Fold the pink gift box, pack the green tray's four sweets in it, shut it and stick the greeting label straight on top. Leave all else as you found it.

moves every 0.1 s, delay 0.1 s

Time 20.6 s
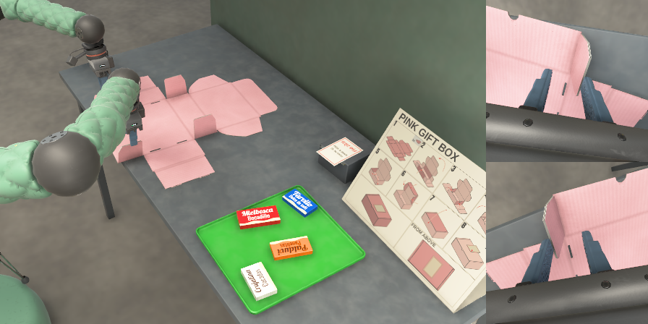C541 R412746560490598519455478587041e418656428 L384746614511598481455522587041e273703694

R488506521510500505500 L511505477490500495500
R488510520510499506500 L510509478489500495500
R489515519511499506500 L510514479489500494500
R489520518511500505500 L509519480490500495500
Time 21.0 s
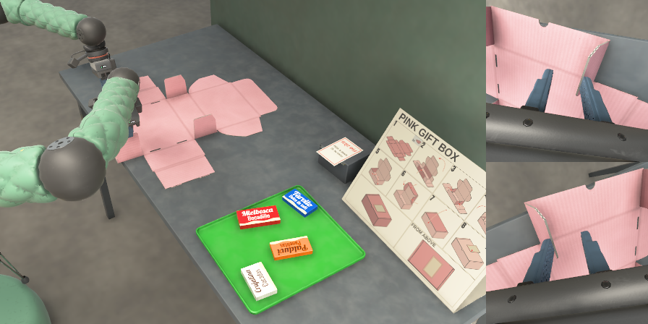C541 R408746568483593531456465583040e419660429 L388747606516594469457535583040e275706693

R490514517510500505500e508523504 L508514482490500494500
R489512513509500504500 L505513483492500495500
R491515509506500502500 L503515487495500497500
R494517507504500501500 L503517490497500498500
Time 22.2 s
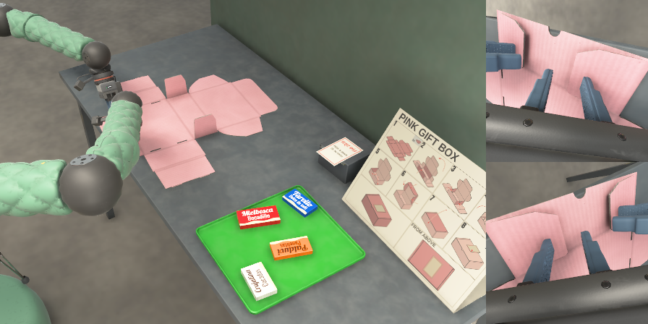C541 R404761577477586545459450576039e424673432 L393761597524587456460550577039e276718692

R511474475 L487474522
R513470470498500499500 L484469526502500501500
R516467467495500498500e490486476 L482466531505500503500
R513472471494501493500e490480483 L484467532506500505500e489480504
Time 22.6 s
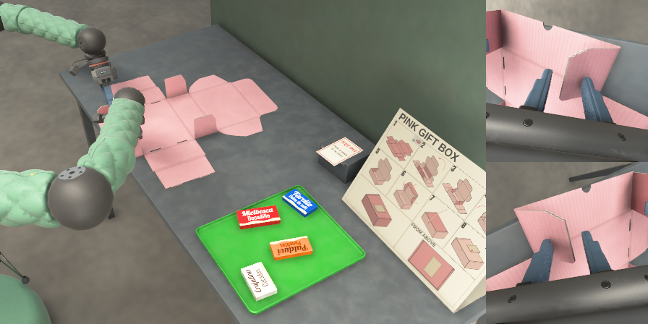C541 R408751567478587543459451577040e421672422 L387751607523588458460548578040e268714694

R505487483497503486500e492479494 L490473527505501506500
R499500492500504480500e493475503 L503479527504502509500
R496505496502505478500 L523486528503503512500
R496505496502505477500 L541491529503503515500
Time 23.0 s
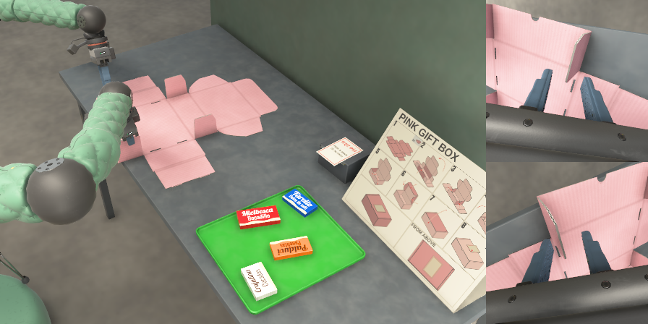C541 R411747560498591541454463580040e416662416 L386741619513592463457539581040e265707696

R496505495502505477500 L551495527504503516500e568491480
R496504495502504478500 L553498524504502516500e570489475
R495503495503504478500 L554498523505502515500e572490470
R494503496503505478500 L553499523505503515500e571493465
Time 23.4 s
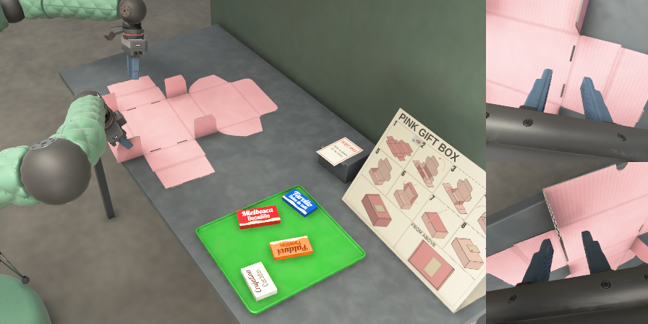C541 R409749559529586543449476583040e414653420 L406739631490594467452525584040e289702689

R495503495503505478500 L553500523505503515500e575492458
R495504496502505478500 L553503522504503515500e576487451
R495503496502505478500 L552508520504503514500e576485444
R495502496502504479500 L546512517504502513500e570490440
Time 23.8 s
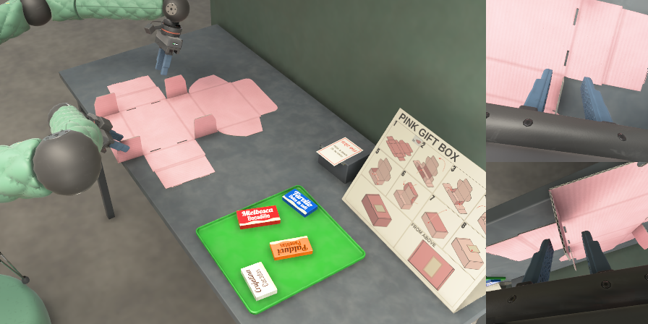C541 R408751557556571542450489586040e417655427 L428740640469591472453511587040e316697674

R494502496502504478500 L537514512504502510500e564493441
R494501496502504480500 L525512508504502507500e549500450
R495500498502503488500 L512506504503501503500e532502467
Le516505483
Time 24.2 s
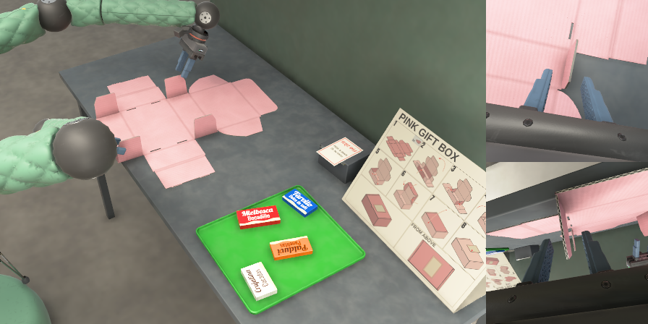C541 R406752555576550541453500588040e421658443 L443746645455586477454500589040e339692652

hold
hold
L499500500
hold
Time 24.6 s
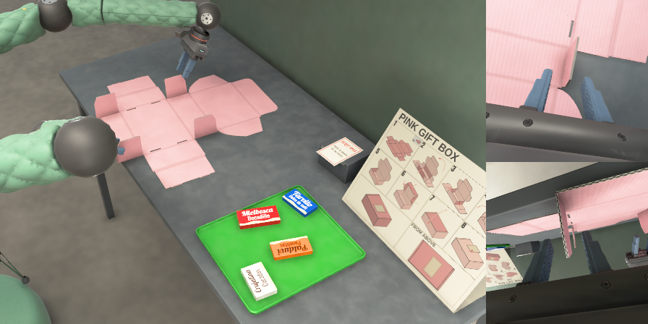C541 R405752555577550540454500589040e421658443 L442746645456587477454500589040e339692653

R500500501 L499500501
L499500501
R499500501 L499500501
hold
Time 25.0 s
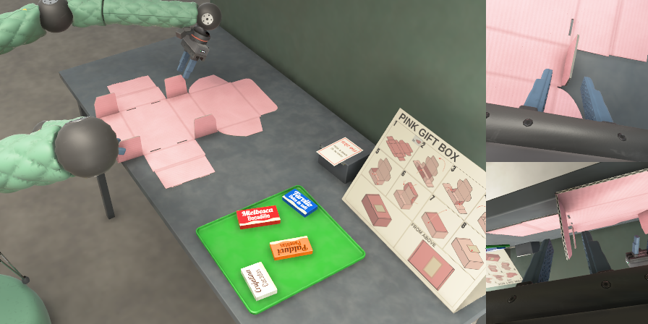C541 R406753556577550540454500589040e421659443 L443746646456587477454500589040e339692652

R499499500
hold
R502500502500500499496 L496502499500500500496
R511505507 L492509497
R516508510499500500500 L488517495
